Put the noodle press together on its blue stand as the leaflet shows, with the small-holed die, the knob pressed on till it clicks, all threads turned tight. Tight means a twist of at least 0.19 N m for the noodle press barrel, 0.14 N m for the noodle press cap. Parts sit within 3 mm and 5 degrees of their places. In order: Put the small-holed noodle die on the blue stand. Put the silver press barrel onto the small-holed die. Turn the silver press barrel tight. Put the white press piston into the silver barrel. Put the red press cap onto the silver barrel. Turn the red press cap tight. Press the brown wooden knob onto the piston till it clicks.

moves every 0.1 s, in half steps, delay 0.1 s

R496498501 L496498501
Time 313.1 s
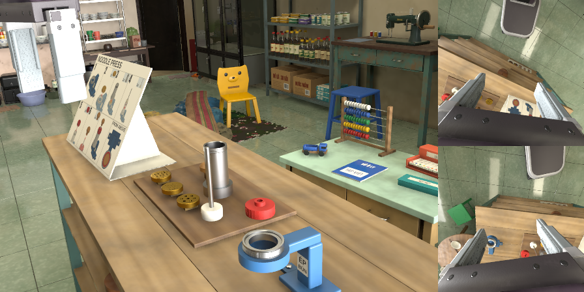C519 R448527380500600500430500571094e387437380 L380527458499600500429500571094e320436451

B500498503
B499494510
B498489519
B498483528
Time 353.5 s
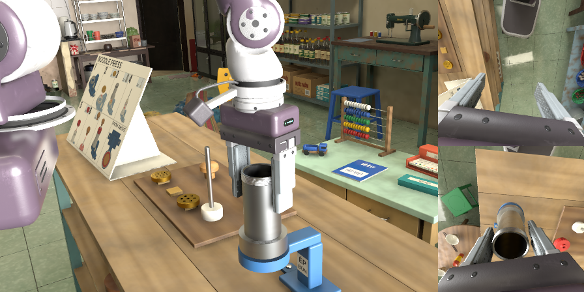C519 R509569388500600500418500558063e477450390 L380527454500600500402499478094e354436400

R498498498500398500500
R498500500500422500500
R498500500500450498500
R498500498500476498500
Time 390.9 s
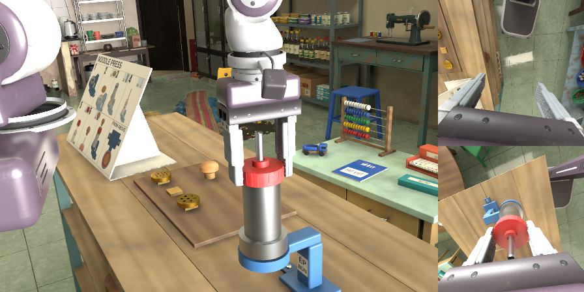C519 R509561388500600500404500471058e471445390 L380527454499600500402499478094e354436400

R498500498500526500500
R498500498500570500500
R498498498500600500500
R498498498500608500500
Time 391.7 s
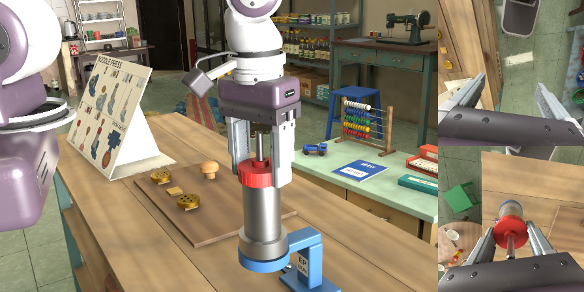C519 R509561388501600500446500584058e471445390 L380527454499600500402499478094e354436400

R496498499500608500500
R496498499500610500500
R496498499500610500500
R496498499500608500500
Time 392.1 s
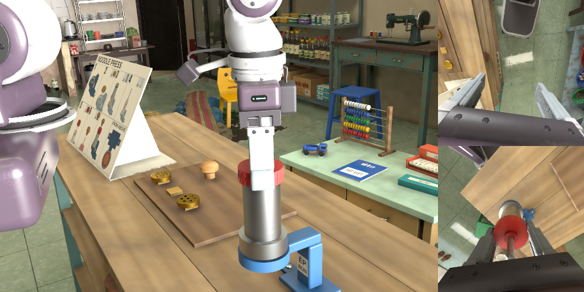C519 R509561388501600500526500596058e471445390 L380527454500600500402499478094e354436400

R496498499500608502500
R496498499500608502500
R496498499500610500500
R496498501500608500500
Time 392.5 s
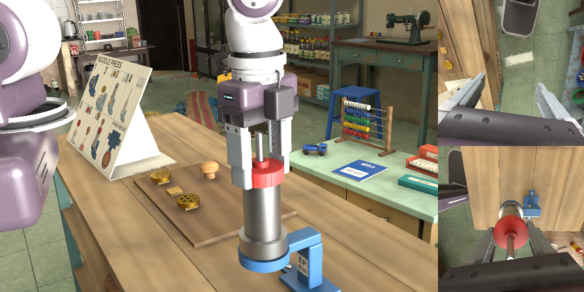C519 R509561388500600500589500545058e471445390 L380527454500600500402499478094e354436400

R496498501500608500500
R496496501500608500500
R496496501500608500500
R496496501500608500500
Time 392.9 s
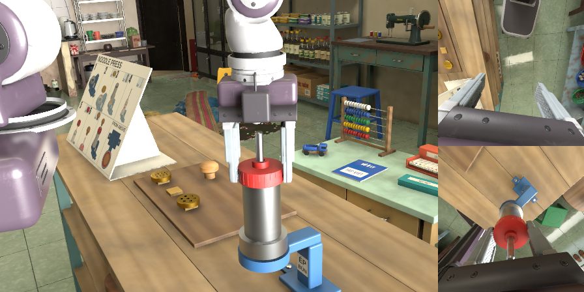C519 R509561388500600500593500464058e471445390 L380527454499600500402499478094e354436400

R496496501500610500500
R496496501500608500500
R498496500500584500500
R498496500500540500500
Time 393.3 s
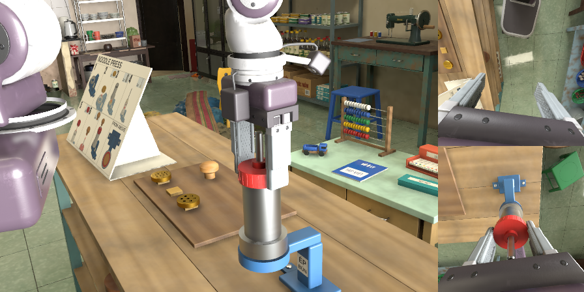C519 R508561388500600500543500410058e471445390 L380527454500600500402499478094e354436400

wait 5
R498494500
hold
hold
R498494500500500500513
hold
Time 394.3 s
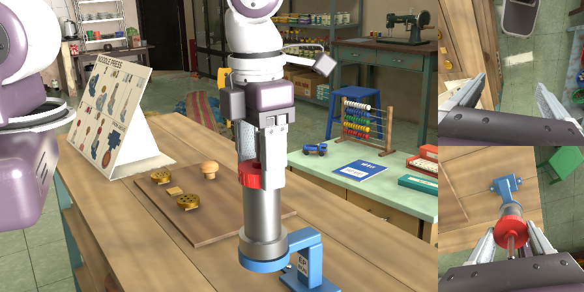C519 R508561388500600500539500408058e471445390 L380527454500600500402499478094e354436400

hold
hold
R496498501500476500500
R498498498500430500500
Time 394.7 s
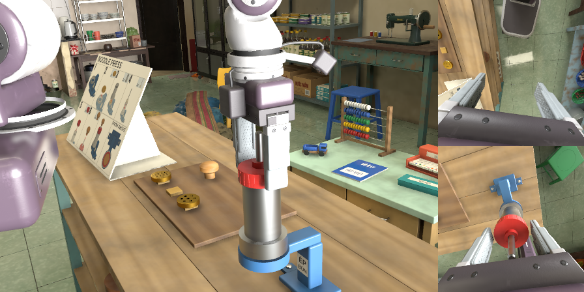C519 R508560388500600500541500409071e471445391 L380527454500600500402499478094e354436400

R498500498500400500500
R498500498500392502500
R498498500500392502500
R498498500502392500500
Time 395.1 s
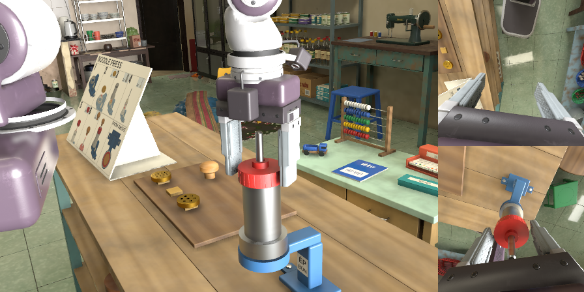C519 R508560388499600499592500461071e471445391 L380527454500600500402499478094e354436400

R498498498502392500500
R498498498500392500500
R498498500500392500500
R498498500500390500500
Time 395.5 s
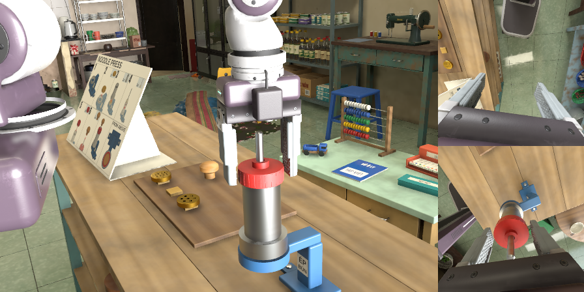C519 R509560388500600500591500542071e471445391 L380527454500600500402499478094e354436400

R498498498500392500500
R498498498500392500500
R498498498500392500500
R498498500500392500500
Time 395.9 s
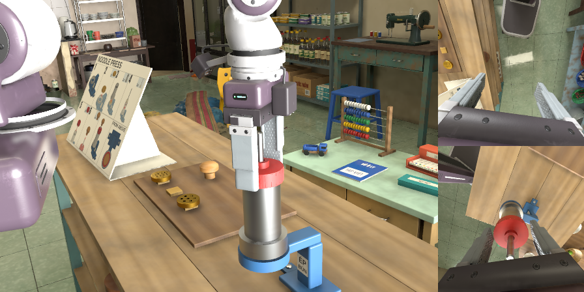C519 R509560388500600500530500595071e470445391 L380527454500600500402499478094e354436400

R498498500500392500500
R498498498500390500500
R498498498500392500500
R498500500500392500500
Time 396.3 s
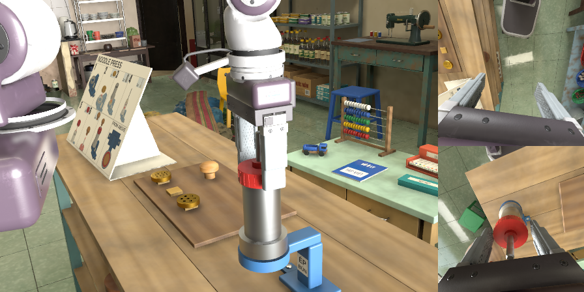C519 R508560388500600500449500586071e470445390 L380527454500600500402499478094e354436400

R498500500500392500500
R498498498500390500500
R498498498500408500500
R498500500500438500500
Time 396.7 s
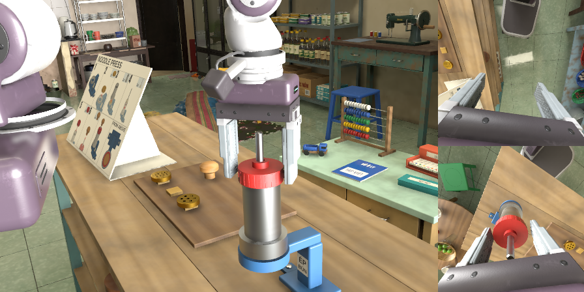C519 R508560388500600500402500521071e470445390 L380527454500600500402499478094e354436400

R498500500500464500500
hold
hold
hold
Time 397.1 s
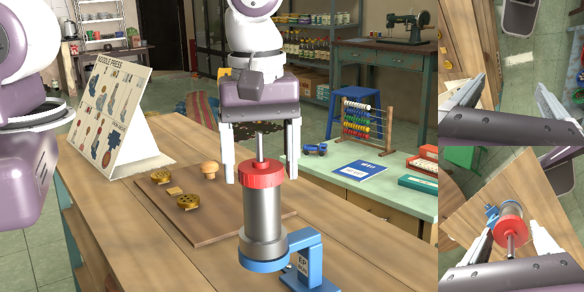C519 R509561388500600500400500498071e471445390 L380527454500600500402499478094e354436400

R498498498500500500477
hold
hold
hold
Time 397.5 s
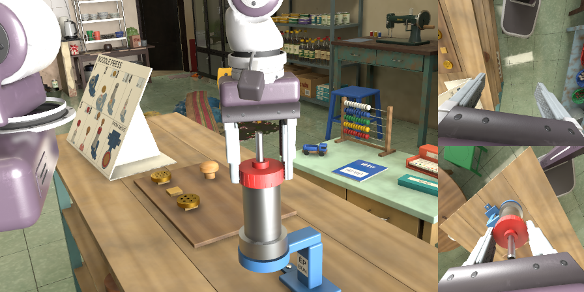C519 R509561388500600500400500498058e471445390 L380527454500600500402499478094e354436400

R496500499500526500500
R496500499500570500500
R496500499500598500500
R496500499500608500500
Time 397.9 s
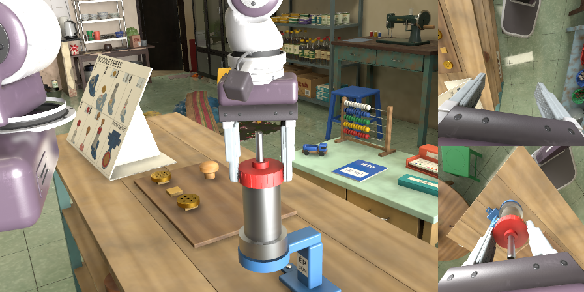C519 R509561388500600500405500532058e471445390 L380527454500600500402499478094e354436400

R496498499500610500500
R496498499500610500500
R496498499500608500500e508496500 Le500500500
R496498499500608500500
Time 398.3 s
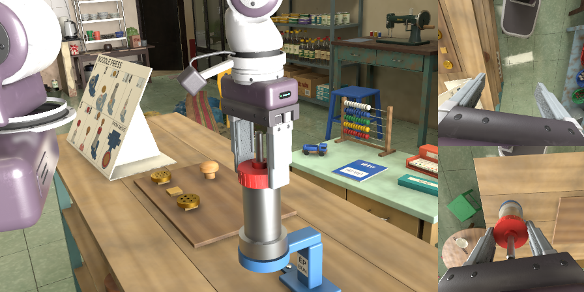C519 R509561388500600500461500592058e471445390 L380527454499600500402499478094e354436400

R496498499500608500500
R496498499498610500500
R496498501500608500500
R496498501500610500500
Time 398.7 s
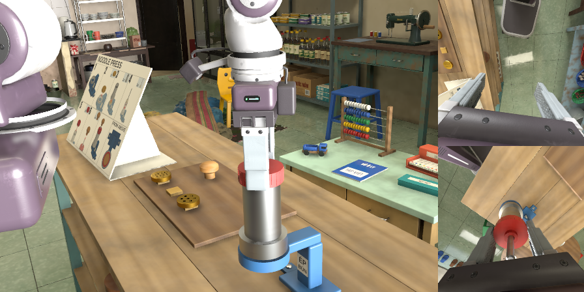C519 R509561388500600500542500591058e471445390 L380527454500600500402499478094e354436400

R496498501500610502500
R496498501500608502500
R496498501500608500500
R496498501500608502500
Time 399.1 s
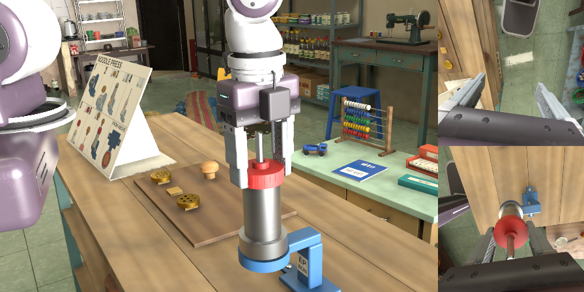C519 R509561388500600500596500530058e471445390 L380527454500600500402499478094e354436400

R496498501500608502500
R496498501500610502500
R496498501500610502500
R496496501500608502500
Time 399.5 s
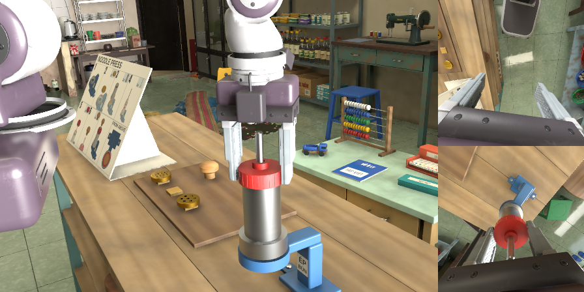C519 R509561388500600500586500449058e471445390 L380527454500600500402499478094e354436400

R496496501500608500500
R496496501500610500500
R496496501502586500500
R498496500500544500500
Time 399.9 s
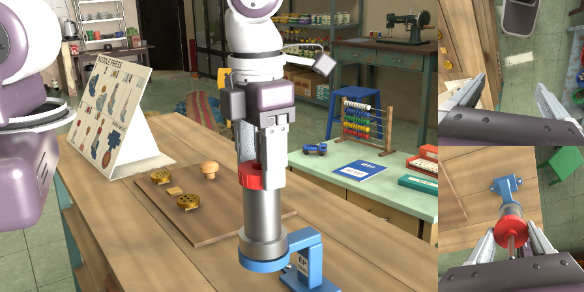C519 R508561388500600500524500403059e471445390 L380527454500600500402499478094e354436400

hold
hold
hold
R500498502502502500519
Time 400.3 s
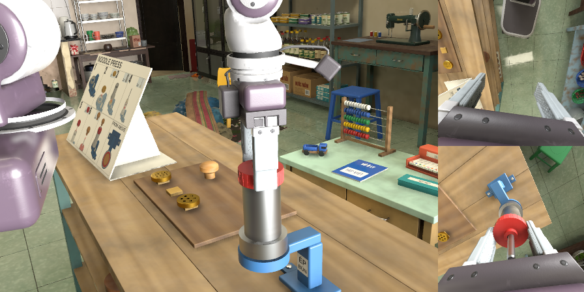C519 R508561388499600500514500401058e471445390 L380527454500600500402499478094e354436400

hold
hold
hold
R498484498
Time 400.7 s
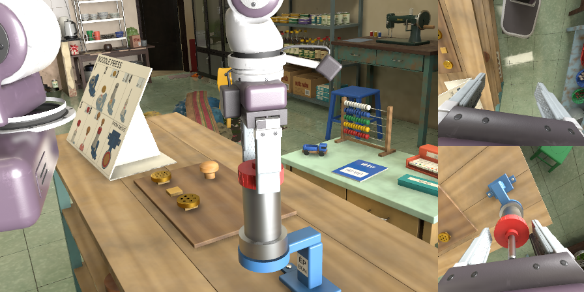C519 R508561388499600501513501401077e472445390 L380527454500600500402499478094e354436400

R498462498500498498500
R497436503500494500500
R498416511500490500500
R497416525500486500500
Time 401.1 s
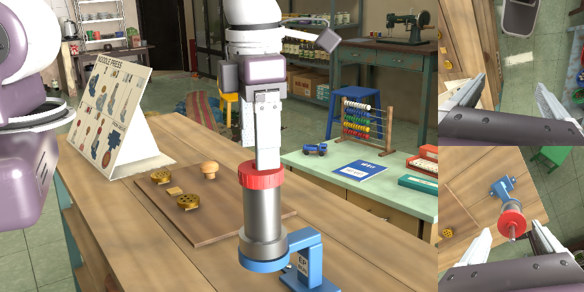C519 R508548389500600500517500401077e462439391 L380527454499600500402499478094e354436400

R494434540500484502500
R493460555500480502500
R491488572500478500500
R485512585500474500500
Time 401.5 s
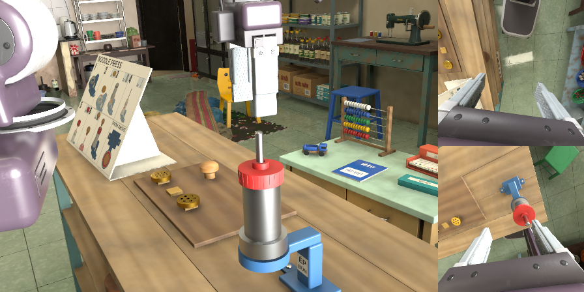C519 R507539401500600499531499405077e455436395 L380527454499600500402499478094e354436400

R479532594502466502500
R477544595502464502500
R479548592502464500500
R479550592502464500500
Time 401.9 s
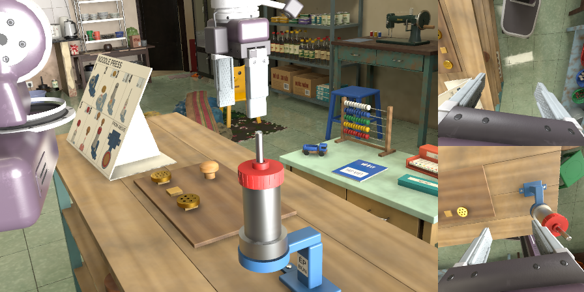C519 R503548421500600499554499416077e460439404 L380527454500600500402499478094e354436400

R479552592502466502500
R479552592504468501489
R478552590504470499500
R478552590504472499500
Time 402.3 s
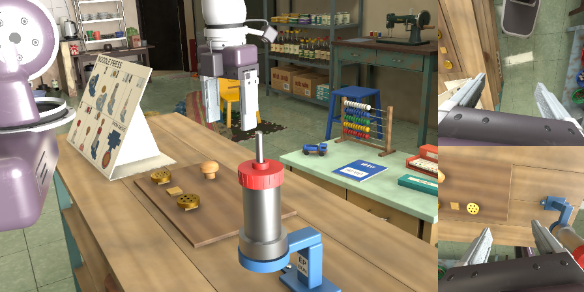C519 R500559441500600499573499431066e466446418 L380527455500600500402499478094e354436400

R479552592504472499500
R478552590502472500500
R478552590502472500500
R478552590502472502500
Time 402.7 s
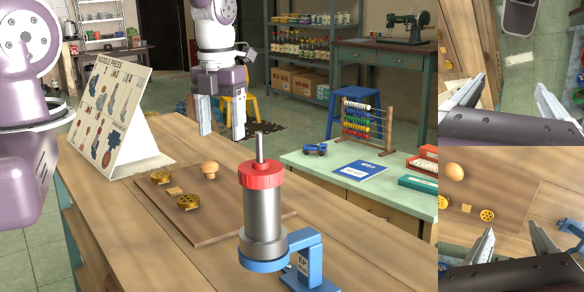C519 R496571462500600499586499448066e469457433 L380527455500600500402499478094e354436400

R478552590504472501500
R478552590504472499500
R478552590502474500500
R478552589502478500500
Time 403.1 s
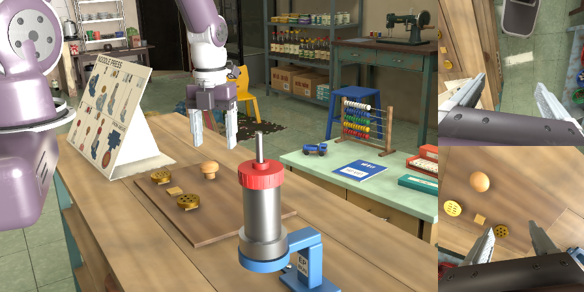C519 R492583482499600498594500467066e468470448 L380527455500600500402500478094e354436400

R480552588504480499500
R480546580504482499500
R484538567504484499500
R486530550502488500500
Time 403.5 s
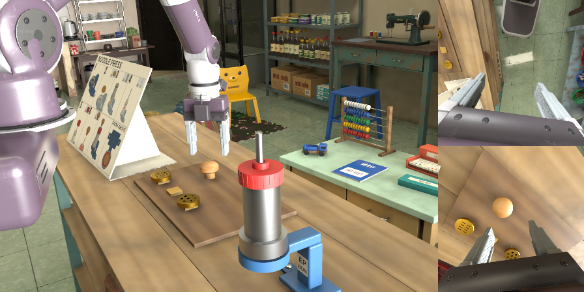C519 R488593500500600499598500480066e466485458 L380527455500600500402499478094e354436400

R491520533502494502500
R494510518502496500500
R495502507502498500500
hold
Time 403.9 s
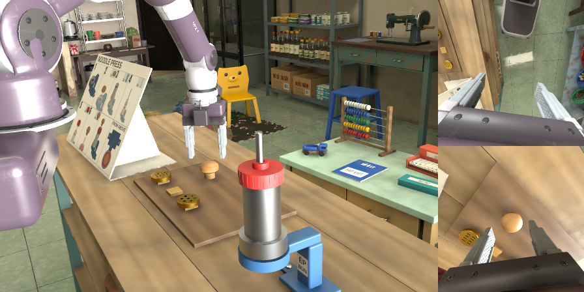C519 R487596505500600499599500483066e465490461 L380527455500600500402499478094e354436400

hold
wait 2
R499500496
hold
R499498496
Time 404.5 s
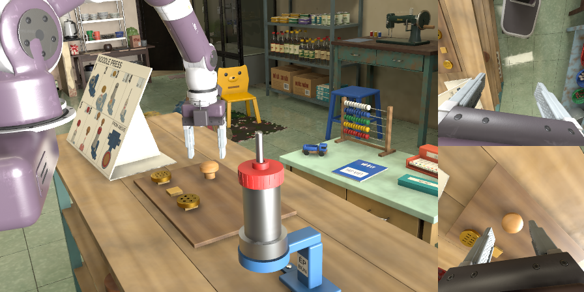C519 R487596505499600500599500483066e465490461 L380527455500600500402499478094e354436400

hold
hold
R502510498
R502524500
R502534500
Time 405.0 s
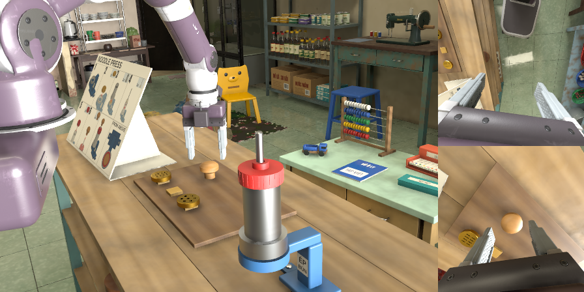C519 R488598505499600499599500483066e466493461 L380527455500600500402500478094e354436400

R500538500
R500534498
R499526496
R499512496
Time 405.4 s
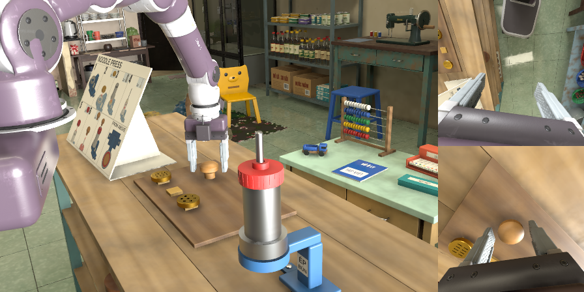C519 R488606505499600499599501483066e466500462 L380527455500600500402499478094e354436400

R498502498
hold
hold
R499496496500500500460
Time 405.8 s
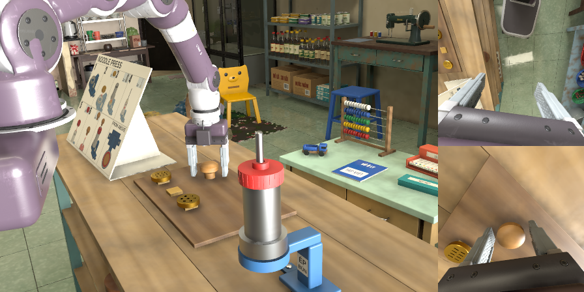C519 R488608505499600500599500483066e466500462 L380527455500600500402499478094e354436400

R499496496500500500460
R498498498502500500460
R498498498502500500490
R500498498500500500490
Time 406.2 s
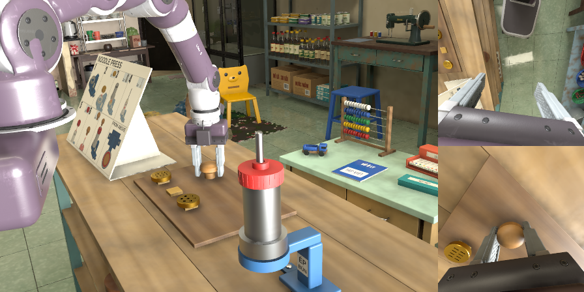C519 R488607505499600500599501483045e466500462 L380527455500600500402499478094e354436400

R500498498500500500490
hold
hold
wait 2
R498478492
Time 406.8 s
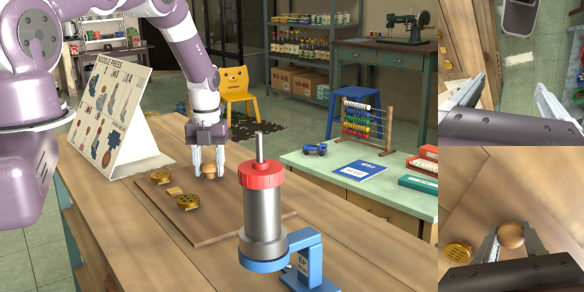C519 R488607505499600500599501483045e466500462 L380527455500600500402499478094e354436400

R501458484500502500500
R506446460500506500500
R511440434498508500500
R515440417498508500500
